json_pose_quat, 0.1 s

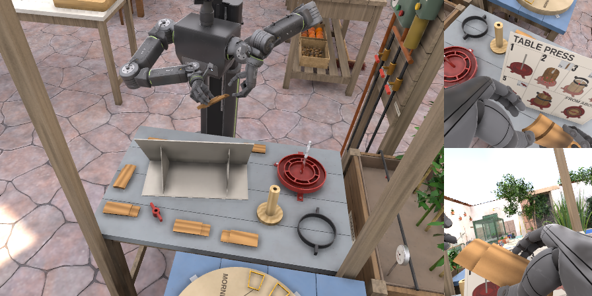R 427 212 1040, 31 87 -37, 88 -12 46, 45, tips 13 9 105, 20 67 105, 5 66 105, -8 35 47, -18 35 43. L 403 298 1108, 24 -72 -65, -41 -68 61, 29, tips 13 -19 105, 20 -60 106, 5 -60 105, -8 -34 55, -18 -32 50. Base. Camera 1407 707 1837, -66 -29 -69, -43 90 3
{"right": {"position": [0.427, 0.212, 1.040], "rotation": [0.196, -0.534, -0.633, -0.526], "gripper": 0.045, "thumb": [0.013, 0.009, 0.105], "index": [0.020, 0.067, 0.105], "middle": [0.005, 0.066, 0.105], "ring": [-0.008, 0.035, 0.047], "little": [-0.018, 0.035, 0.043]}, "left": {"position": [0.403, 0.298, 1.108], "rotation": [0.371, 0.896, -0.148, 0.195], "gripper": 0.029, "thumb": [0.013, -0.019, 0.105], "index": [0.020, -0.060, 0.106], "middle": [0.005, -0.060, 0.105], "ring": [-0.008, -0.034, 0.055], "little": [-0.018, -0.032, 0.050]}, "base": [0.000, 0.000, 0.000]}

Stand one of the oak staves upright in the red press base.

{"right": {"position": [0.427, 0.212, 1.039], "rotation": [0.195, -0.533, -0.633, -0.526], "gripper": 0.030, "thumb": [0.014, 0.030, 0.101], "index": [0.019, 0.056, 0.104], "middle": [0.005, 0.056, 0.103], "little": [-0.018, 0.035, 0.042]}, "left": {"position": [0.404, 0.294, 1.104], "rotation": [0.377, 0.894, -0.146, 0.193], "ring": [-0.009, -0.034, 0.055], "little": [-0.018, -0.032, 0.049]}}
